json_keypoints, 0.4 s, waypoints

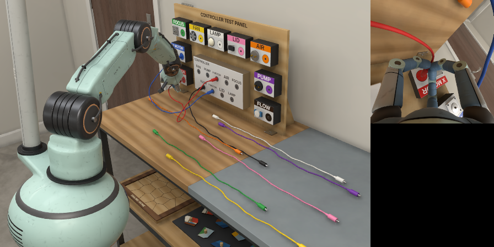R 647 480 72, 41 59 -70, 2 76 65, 1, tips 0 -12 134, 1 2 134, -9 5 133. Base. Camera -428 -1063 828, 53 72 -45, 79 -62 -7
{"arm": {"points": [597.7, 409.1, 155.4, 647.2, 471.8, 65.2, 647.6, 487.5, 78.7], "thumb": [0.0, -12.2, 133.8], "index": [1.5, 2.0, 134.0], "middle": [-9.0, 5.3, 133.0]}, "base": [0.0, 0.0, 0.000]}

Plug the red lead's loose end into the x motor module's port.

{"arm": {"points": [607.2, 412.8, 154.6, 656.6, 475.7, 64.6, 657.0, 490.8, 77.7], "thumb": [0.0, -2.1, 126.7], "index": [-10.5, -6.0, 123.0], "middle": [2.2, -1.7, 123.9]}, "base": [0.0, 0.2, 0.000]}
